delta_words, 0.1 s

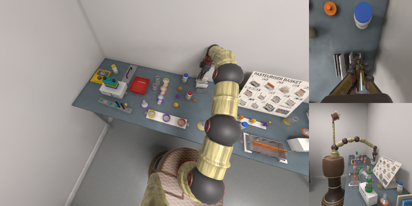R 412 812 694, 0 100 0, 9 0 100, 2. Base. Camera 895, 0 88 47, 100 0 0

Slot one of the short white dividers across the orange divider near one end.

R right 4 up 49 near 8 cw 1 close 2 B500500500
